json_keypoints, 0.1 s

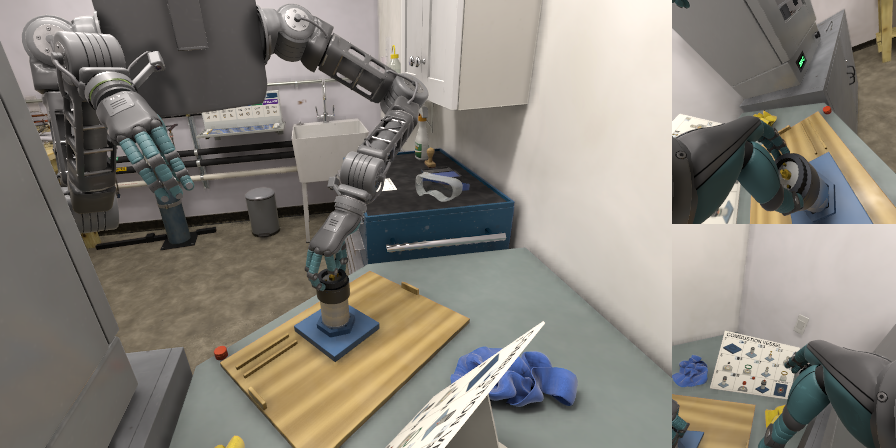R 466 -90 433, 13 31 -94, 99 3 14, 96, tips 15 -12 123, 21 106 124, 4 106 125, -13 107 122. L 420 143 161, 0 0 -100, -41 91 0, 55, tips 16 -8 124, 24 -77 125, 7 -80 125, -10 -41 60. Base. Camera 1035 -87 589, -84 34 -43, 41 91 -7
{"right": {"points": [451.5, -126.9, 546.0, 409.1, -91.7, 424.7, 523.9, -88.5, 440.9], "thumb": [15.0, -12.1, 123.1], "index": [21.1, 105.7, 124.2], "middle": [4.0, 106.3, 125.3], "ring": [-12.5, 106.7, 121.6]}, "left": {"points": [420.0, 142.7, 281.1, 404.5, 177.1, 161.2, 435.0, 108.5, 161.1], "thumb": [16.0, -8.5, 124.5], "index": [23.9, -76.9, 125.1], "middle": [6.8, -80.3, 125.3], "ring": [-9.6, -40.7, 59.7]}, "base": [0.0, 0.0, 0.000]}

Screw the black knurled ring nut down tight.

{"right": {"points": [451.6, -127.1, 546.0, 409.2, -91.8, 424.6, 524.0, -88.6, 440.8], "thumb": [14.9, -12.0, 123.1], "index": [21.1, 105.6, 124.3], "ring": [-12.6, 106.7, 121.6]}, "left": {"points": [420.1, 142.5, 281.2, 419.0, 172.5, 161.1, 421.2, 111.9, 161.2], "thumb": [16.0, -23.7, 123.4], "index": [23.3, -71.1, 124.4], "middle": [6.4, -72.0, 123.5], "ring": [-9.6, -41.2, 58.0]}, "base": [0.1, 0.0, 0.000]}
